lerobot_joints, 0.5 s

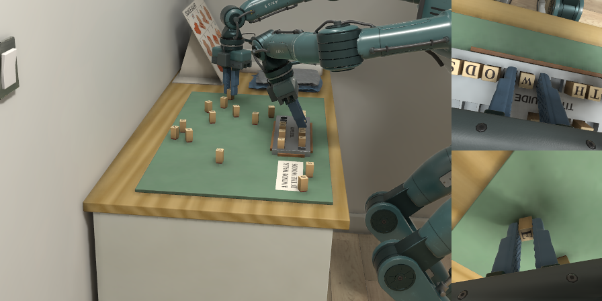R joints 93 20 -124 45 -63 69 143, 622 -236 35, 0 2 -100, -83 55 1, 15. L joints 80 12 -96 73 106 -93 -120, 417 26 39, -44 1 -90, 1 100 1, 26. Torso joints 245. Base. Camera 434 1583 562, 10 -93 -36, -99 -12 2
{"right_j1.pos": 93.1, "right_j2.pos": 19.8, "right_j3.pos": -124.0, "right_j4.pos": 45.2, "right_j5.pos": -62.5, "right_j6.pos": 69.0, "right_j7.pos": 142.7, "right_grip.pos": 14, "left_j1.pos": 80.5, "left_j2.pos": 12.3, "left_j3.pos": -96.0, "left_j4.pos": 73.2, "left_j5.pos": 106.0, "left_j6.pos": -92.8, "left_j7.pos": -119.8, "left_grip.pos": 23, "t1.pos": 244.8, "forward.pos": 0.0, "left.pos": 0.0, "turn_left.pos": 0.0}

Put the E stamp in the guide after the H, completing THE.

{"right_j1.pos": 95.5, "right_j2.pos": 20.5, "right_j3.pos": -123.8, "right_j4.pos": 46.8, "right_j5.pos": -62.5, "right_j6.pos": 70.7, "right_j7.pos": 143.4, "right_grip.pos": 10, "left_j1.pos": 82.5, "left_j2.pos": 13.7, "left_j3.pos": -94.4, "left_j4.pos": 76.1, "left_j5.pos": 106.9, "left_j6.pos": -94.5, "left_j7.pos": -118.0, "left_grip.pos": 24, "t1.pos": 244.8, "forward.pos": 0.0, "left.pos": 0.0, "turn_left.pos": 0.0}
